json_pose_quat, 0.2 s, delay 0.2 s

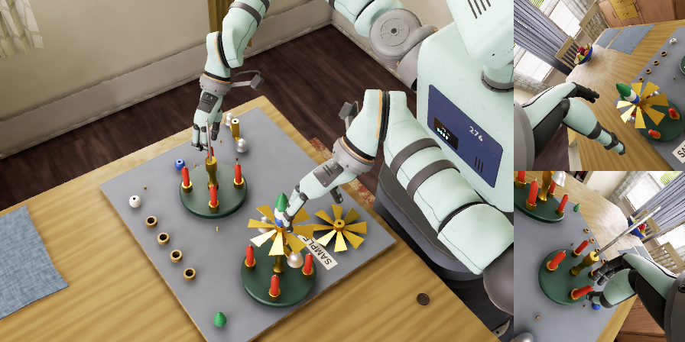R 487 -342 116, -1 1 -100, 87 49 0, 20, tips 11 23 104, 20 55 105, 5 57 105. L 467 15 273, 0 0 -100, -100 0 0, 81, tips 13 10 103, 18 -89 104, 3 -90 105. Camera 827 470 1049, -32 -56 -76, -87 49 0
{"right": {"position": [0.487, -0.342, 0.116], "rotation": [0.005, -0.504, -0.864, -0.002], "gripper": 0.020, "thumb": [0.011, 0.023, 0.104], "index": [0.020, 0.055, 0.105], "middle": [0.005, 0.057, 0.105]}, "left": {"position": [0.467, 0.015, 0.273], "rotation": [0.000, -0.707, 0.707, 0.001], "gripper": 0.081, "thumb": [0.013, 0.010, 0.103], "index": [0.018, -0.089, 0.104], "middle": [0.003, -0.090, 0.105]}}

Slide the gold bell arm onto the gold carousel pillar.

{"right": {"position": [0.444, -0.377, 0.132], "rotation": [0.076, -0.559, -0.824, -0.052], "gripper": 0.030, "thumb": [0.012, 0.018, 0.104], "index": [0.019, 0.061, 0.105], "middle": [0.005, 0.060, 0.105]}, "left": {"position": [0.467, 0.016, 0.273]}}
